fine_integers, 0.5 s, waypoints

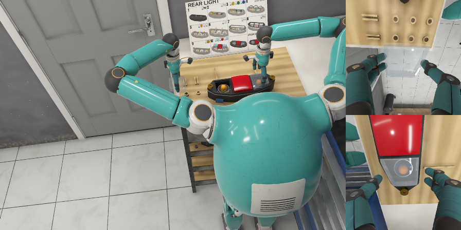R 393 -74 993, 0 0 -100, 100 2 0, 92, tips 0 -55 145, 12 54 147, -12 54 146. L 382 314 1027, -2 1 -100, -100 -2 2, 73, tips 0 46 145, 12 -43 147, -12 -43 147. Base. Camera -637 251 2099, 61 7 -79, -5 -99 -12
39298,-7401,99287,-21918,-22448,25,9181,0,-5490,14548,1152,5383,14661,-1151,5420,14647,38230,31408,102657,22359,-21953,-262,7251,0,4632,14541,1151,-4338,14655,-1152,-4320,14654,0,0,0

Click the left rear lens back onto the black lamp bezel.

39215,-7610,97055,-21988,-22507,-97,9224,0,-5491,14539,1152,5421,14658,-1151,5446,14699,38234,31397,102658,22358,-21952,-266,5781,0,1485,13949,1152,-1535,14157,-1152,-1518,14162,-1,-34,-4
